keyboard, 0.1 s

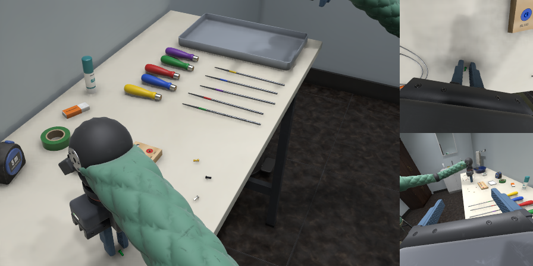R 242 424 1089, -50 7 -86, -87 -2 50, 110. L -132 632 510, 1 100 0, 76 0 65, 15. Camera 647, 1 61 79, 100 -1 0

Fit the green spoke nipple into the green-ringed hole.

L> f1
